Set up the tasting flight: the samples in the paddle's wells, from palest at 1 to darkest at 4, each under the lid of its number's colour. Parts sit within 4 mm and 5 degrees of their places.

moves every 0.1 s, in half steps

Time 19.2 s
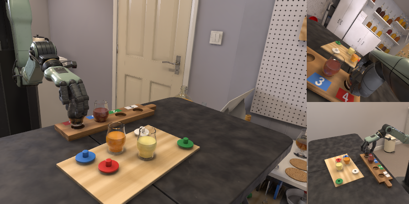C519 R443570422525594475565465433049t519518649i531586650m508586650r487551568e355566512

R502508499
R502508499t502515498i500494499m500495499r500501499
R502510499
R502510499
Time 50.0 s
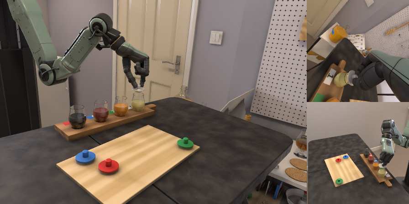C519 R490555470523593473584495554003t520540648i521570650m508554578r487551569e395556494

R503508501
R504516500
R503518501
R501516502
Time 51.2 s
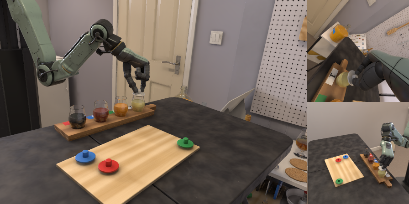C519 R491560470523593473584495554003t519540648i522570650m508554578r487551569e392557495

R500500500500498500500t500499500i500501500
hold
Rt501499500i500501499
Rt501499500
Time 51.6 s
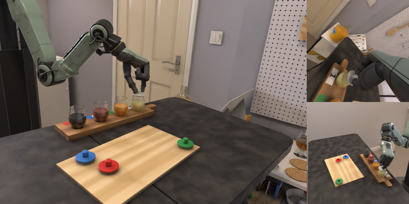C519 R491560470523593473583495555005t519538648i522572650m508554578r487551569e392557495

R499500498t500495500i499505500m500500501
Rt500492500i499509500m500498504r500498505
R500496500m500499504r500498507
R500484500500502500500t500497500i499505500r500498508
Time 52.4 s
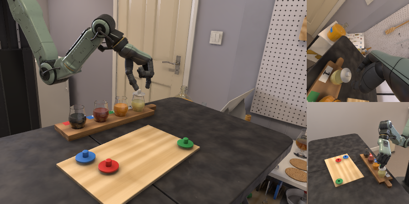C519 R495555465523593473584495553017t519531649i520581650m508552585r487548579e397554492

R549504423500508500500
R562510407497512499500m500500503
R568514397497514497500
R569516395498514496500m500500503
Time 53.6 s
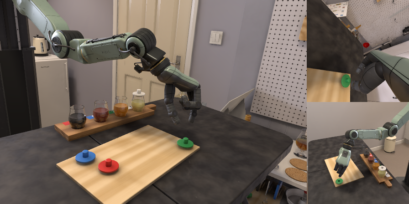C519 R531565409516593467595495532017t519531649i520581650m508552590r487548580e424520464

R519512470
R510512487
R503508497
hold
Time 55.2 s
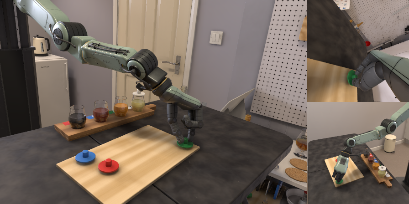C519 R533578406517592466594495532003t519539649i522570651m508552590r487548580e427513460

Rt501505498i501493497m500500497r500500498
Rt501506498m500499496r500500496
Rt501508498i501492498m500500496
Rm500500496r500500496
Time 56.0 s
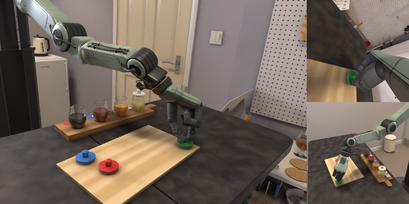C519 R533577405517592466594495532002t519539649i522568651m508552580r487549572e426514461

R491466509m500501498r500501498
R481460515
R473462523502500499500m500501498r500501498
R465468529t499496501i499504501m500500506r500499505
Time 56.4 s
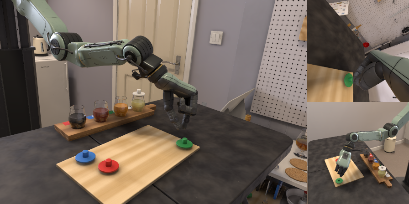C519 R528568410518592466594494532000t520545647i523562649m508553578r487550570e422523464

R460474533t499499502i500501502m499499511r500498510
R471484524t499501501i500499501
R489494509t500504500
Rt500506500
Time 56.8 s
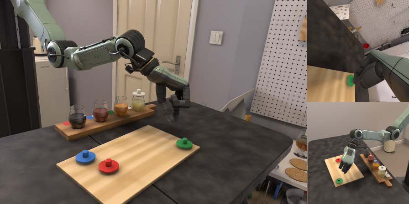C519 R523565414518592466594494532000t519544649i523560650m507552589r487548580e417530468

hold
R503500497500500500500t500501500i499506501
R509502491t500497499i498510500
R520504480t500494499i499506499
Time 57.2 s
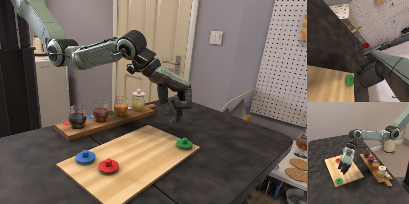C519 R525566412517593466594494532000t519544649i522566651m507552589r487548580e418529467

R532508468t500491500i498516501
R533506466t500489500i498514500
R524504476500500500500t500491500i498511500
R512502488
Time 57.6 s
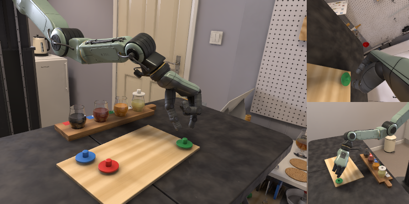C519 R531567406517593467594495532014t519532649i520580650m508552590r487548580e424518462

R503500497498500501500i500502500
R500498500
Ri500501500
hold
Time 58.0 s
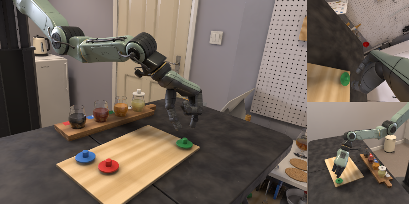C519 R531567406516593466594495532016t519531649i520581650m508552590r487548580e425517461

hold
hold
R500510500t501502500i500498500
R501522497502502499500t500505500i500495500
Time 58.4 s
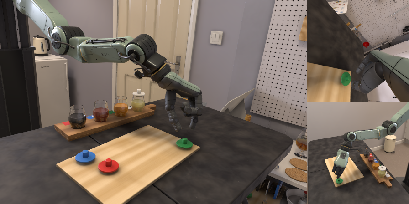C519 R531569406516593466595495532015t519532649i521580650m508552589r487548580e425517461

R503536497t500505500
R503544497t500505500i500495500
R502540499499500498500t500504500i500495500
R502528499t500504500i501495500
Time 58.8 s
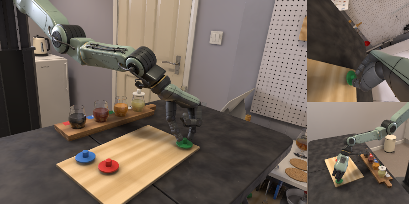C519 R532577405517593467595494531005t519538649i521574650m508552589r487548580e425515461

R500514500t500504500i501494500
Rt500504500i501495500
Rt500501499i500498499
Rt501505498i501495498m500500498r500501498
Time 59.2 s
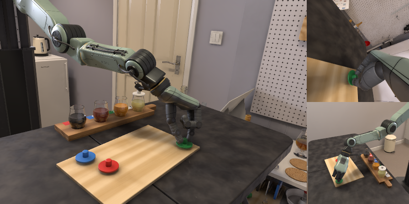C519 R532578405517593466595494531003t519539649i522571650m507552589r487548580e426515461

Rt501506498i501494498m501500496r500500496
Rt501507498
Rm500500496r500500496
Rm500500496r500500497
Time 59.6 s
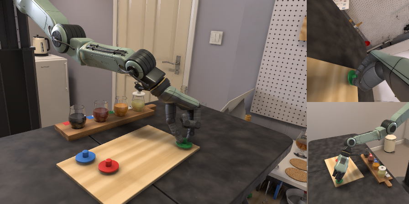C519 R532578405517593466595494531002t520541648i522571650m508552584r487548575e426515461

R500498500m500500496r500500497
R500488500m500500496r500501497
R498476501499500503500
R491466509m500501497r500501498
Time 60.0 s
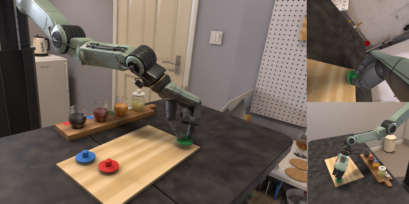C519 R531575405516593466595495532002t520541648i522571650m508552580r487549571e425516461

R481460517t500505499r500501498
R471462524500498500500
R463466530
R458472534
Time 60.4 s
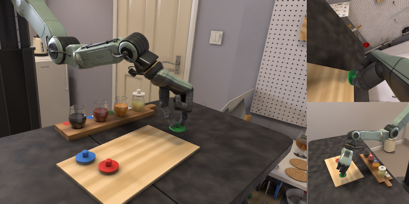C519 R524567411517592466594495532003t520540648i522570650m508553578r487550570e420526465

R452474541501498502500
R446476546501496502500
R441476550
R433476556501496502500
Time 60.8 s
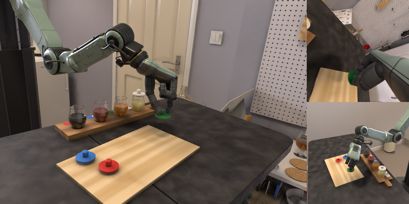C519 R512561422518592466594495534003t520540648i522570650m508553578r487550570e411538472

R427476561501496502500
R423476567501496502500
R416476572503496501500
R414478573503494501500
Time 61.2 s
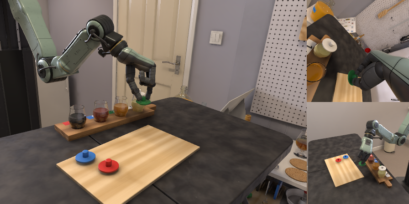C519 R494555437520592466593494537003t520540648i522570650m508553578r487550569e400549480

R417480570502494504500
R429484562502496504500
R442490552502496504500
R452496541
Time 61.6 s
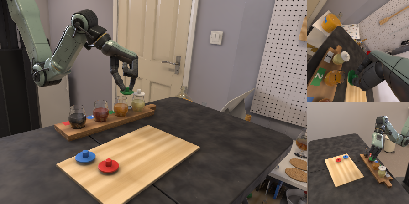C519 R480552450520592467591495540003t520540648i522570650m508553578r487550569e391556488

R461500535
R472508526
R488514512
R496512502
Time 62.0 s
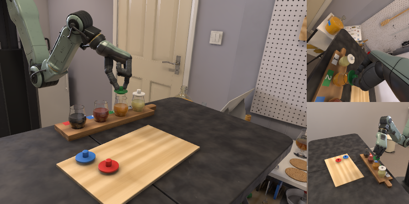C519 R475554454519593467591495540003t520540648i522570650m508553578r487550569e386559492

hold
R500502500
hold
R500500500
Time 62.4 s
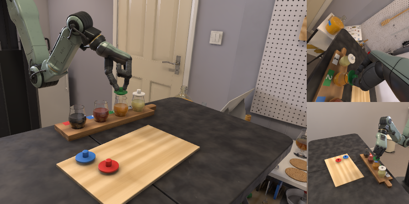C519 R474554454519593468591495540003t520540648i522570650m508553578r487550569e385559492

hold
hold
R500502500
R503508501
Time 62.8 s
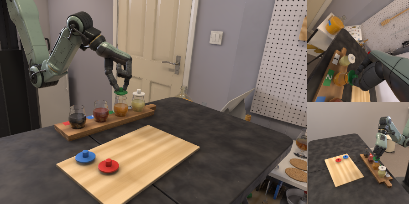C519 R475555454519593468591495540003t520540648i522570650m508553578r487550569e385559492

R503516501
R502520499
R502518499
R500514500
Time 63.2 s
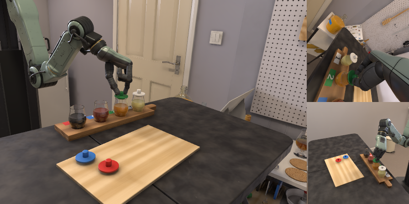C519 R475559454519593468591495540003t520540648i522570650m508553578r487550570e384560493

R500512500
R500508500
hold
hold
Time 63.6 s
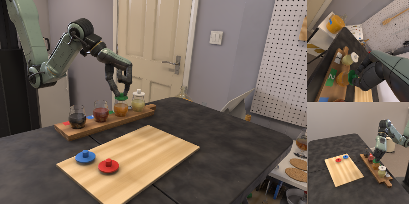C519 R475560454519593468591495540003t519540648i522570650m508553578r487550569e383560494

R500500500500498500500t501503499i500497499
R500500500500496500500t501500500i500499500
Rt500499500i500501500
hold
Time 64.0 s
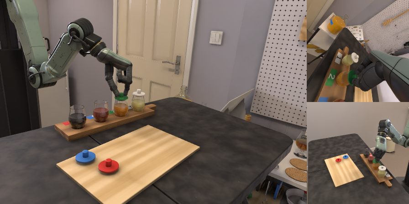C519 R475560454520593468591495542004t520539649i522571650m508553578r487550569e383560493

Rt500499500i500501500
Rt500499500i500502500
Rt500495500i499506500m500500501r500500501
Rt500490500i499509500m500501504r500499505
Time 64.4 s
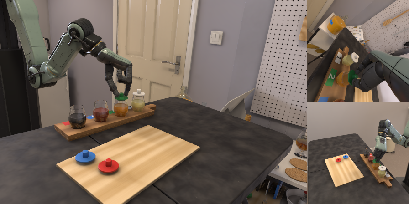C519 R475560454520593468591495542009t519536648i521576650m508553579r487550570e383560493

R500496500t500489500m500501505r500499507
R500486500500502500500t500492500i499504500m500501505r500499507
R499478494500504500500t500499500m500498506r500499505
R497480477t500503500
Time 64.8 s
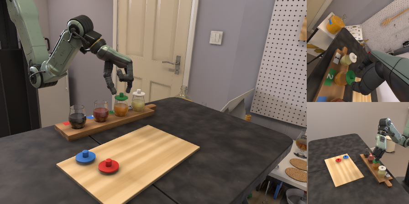C519 R475557453519593468591495541020t519528648i520581650m508553586r487548579e384560492

R492488458500502500500m500499504
R490496432502508499500r500500501
R486502410502514499500t500501500
R482510392500522500500
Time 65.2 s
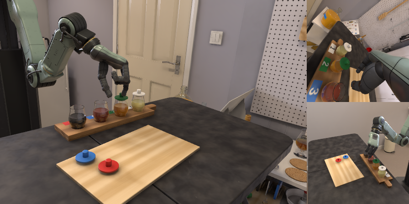C519 R472556436517593467594494533017t520531648i520581650m508552589r487548580e386557486

R479516380500526500500
R480516376500524500500
R479518374500524500500
R481518373498526501500
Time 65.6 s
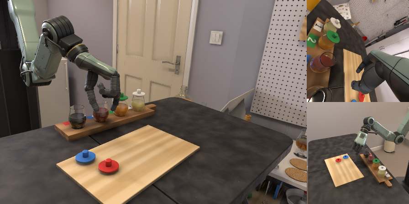C519 R468560412511593466598494517017t520531649i520581650m508552589r487548580e386554476

R481518379498526501500
R482518390500526500500
R485518402497522499500
R488518418497512499500
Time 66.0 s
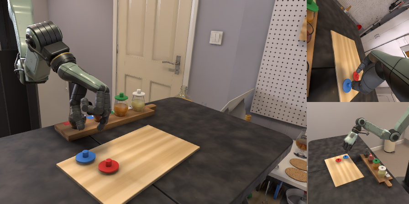C519 R463565385504594465600495498017t520531649i520581650m508552589r487548580e387549466

R490516439
R493514466
R497510488
R499504498
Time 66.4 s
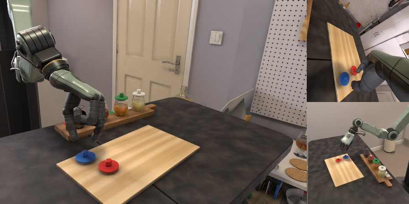C519 R462567378504594465600494498017t520531649i520581650m508552589r487548580e386546462

hold
hold
hold
hold
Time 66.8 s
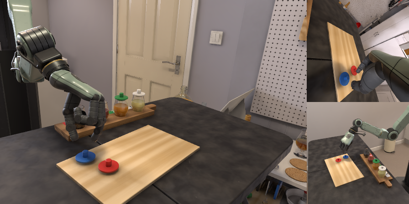C519 R462567378504593464600494498017t520531649i520581650m508552589r487548580e386546462

R501510502t500502500i500496500
R501524502t500504500i501493500
R500538500498500501500t500504500
R500544500t500504500i501493500
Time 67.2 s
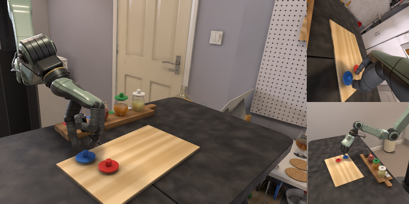C519 R462574378504593464600495498010t520534648i521575651m508552589r487548580e386548463

R500538500t500504500i501494500
R500526500i501494500
R498514501t500504500i501494500
Rt500504500i500495500
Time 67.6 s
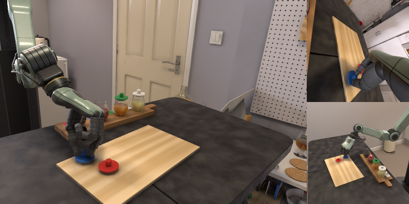C519 R462578378504593464600495498004t520538649i522570651m508553589r487548580e385549465

Rt500502499i500496498
Rt501505499i501492497m500500497r500501497
Rt501505498m500500496r500500496
Rt501507498i501492498
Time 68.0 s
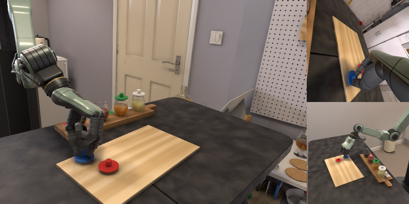C519 R462578378504593464600495498003t519538648i522568650m508553586r487549577e385549465

Rm500500496r500500497
Rm500500496r500500497
R500498500
R500488500t501506499m500500496r500501497
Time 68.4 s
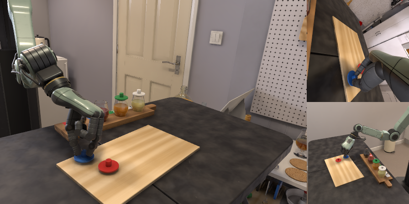C519 R462578379504593464600495498003t519538648i522568651m508553582r487548573e385549465

R502474504
R501456517m500501497r500501497
R498446536503500501500
R497448556503496501500r500501498
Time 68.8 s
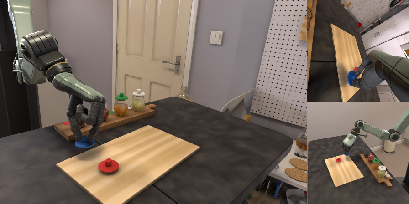C519 R462568384504593464600495498004t519538649i522567651m508554578r487550570e385549465

R497454571500492500500
R496460585500488500500
R494464595503484501500
R494468599503482501500
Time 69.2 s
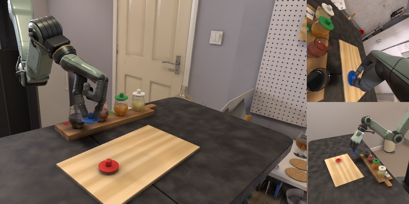C519 R461559403508593464600494508004t520538649i522567651m508554578r487551569e384553473

R494470599501484502500
R495472601503484501500
R496476598503482501500
R496480589503484501500
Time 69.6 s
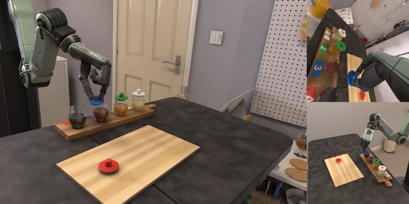C519 R460554425512593465598495520004t520538649i522567651m508554578r487551569e382557481

R496486579503488501500
R498492564503492501500
R499500551
R498510529
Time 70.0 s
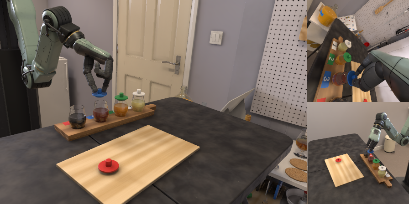C519 R459553438513593467597495524004t520538649i522567651m508554578r487551569e380559487

R499516512
R501510502
hold
hold
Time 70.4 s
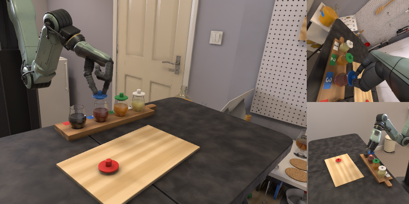C519 R459554438513593467597495524004t520538649i522567651m508554578r487551569e379560489

hold
hold
R502508499
R506518499
